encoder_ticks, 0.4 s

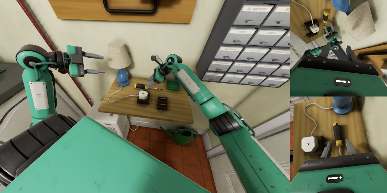R joints 67 -10 -58 66 -98 82 -46, 568 265 911, -23 60 -77, 93 37 0, 46. L joints -7 48 62 139 -83 85 -53, 383 420 1095, 80 -45 -39, 57 42 70, 54. Torso joints 542. Camera 123 41 1331, 58 32 -75, 49 -87 0
2811,1936,1388,2794,930,2983,1522,46,1968,2594,2748,3632,1109,3020,1449,54,542

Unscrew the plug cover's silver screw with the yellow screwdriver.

2787,1930,1369,2788,913,2953,1513,46,1968,2594,2748,3633,1109,3020,1449,54,542
